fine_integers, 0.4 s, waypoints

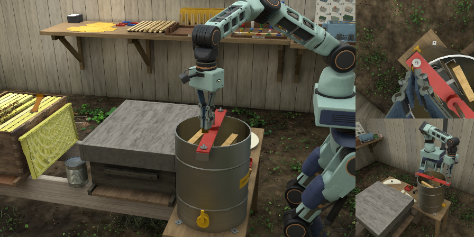R 459 426 460, -1 1 -100, 88 -47 -1, 3. Base. Camera 232 1605 1000, 24 -88 -40, -97 -25 -2
45911,42630,45973,-26860,-16063,23,286,0,0,0

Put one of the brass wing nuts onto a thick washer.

46685,42834,42573,-26868,-16063,50,67,-57,43,3
